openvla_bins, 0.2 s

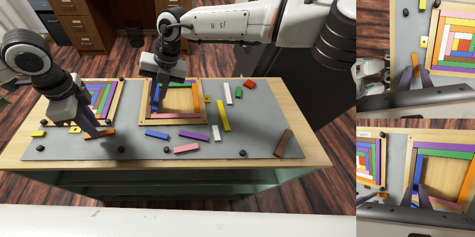R -79 -60 539, -27 58 77, 96 14 23, 18. L -261 33 478, 0 57 82, -24 -79 56, 26. Base. Head 2 55. Camera 462, 0 -58 -82

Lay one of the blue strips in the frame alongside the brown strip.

128 128 131 125 129 127 0 128 128 128 128 128 128 52 128 128 128 128 128
